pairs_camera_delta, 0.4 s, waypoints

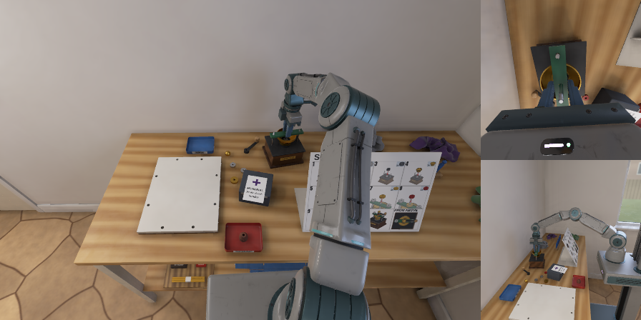R 198 -120 973, 0 66 75, 20 74 -64, 26. Base. Head -3 49. Camera 800, 0 -66 -75

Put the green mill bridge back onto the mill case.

position x=+0 y=+1 z=+1 rotation rx=-0.1 ry=-0.3 rz=-0.4 grip=+18 | base forward=+1 left=+0 turn_left=+0.0
